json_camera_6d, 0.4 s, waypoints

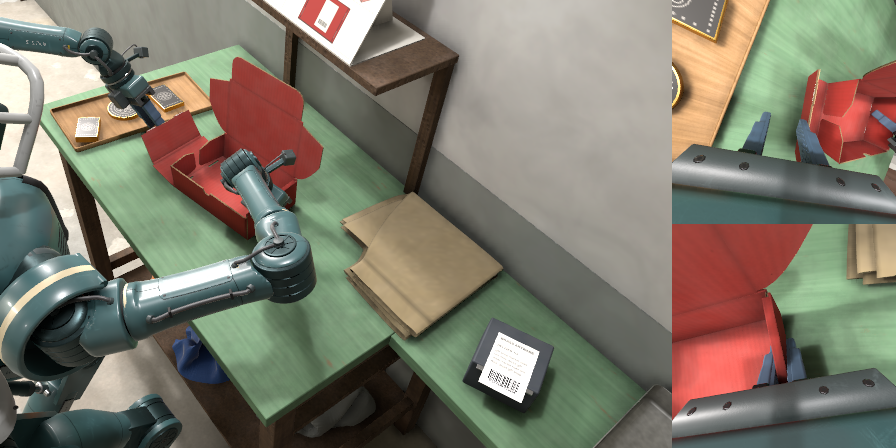R -126 -35 1330, 23 31 92, 76 53 -37, 9. L -414 -232 1413, 40 66 64, 71 22 -67, 38. Base. Camera 1780, 11 -68 -72
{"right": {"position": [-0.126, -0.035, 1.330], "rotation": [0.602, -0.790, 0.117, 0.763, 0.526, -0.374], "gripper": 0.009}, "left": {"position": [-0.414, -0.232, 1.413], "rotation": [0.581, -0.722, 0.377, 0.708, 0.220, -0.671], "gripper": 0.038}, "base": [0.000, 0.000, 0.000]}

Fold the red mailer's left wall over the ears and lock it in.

{"right": {"position": [-0.125, -0.028, 1.337], "rotation": [0.594, -0.800, 0.083, 0.760, 0.524, -0.385], "gripper": 0.000}, "left": {"position": [-0.364, -0.235, 1.371], "rotation": [0.573, -0.746, 0.339, 0.706, 0.239, -0.666], "gripper": 0.057}, "base": [0.000, 0.000, 0.000]}
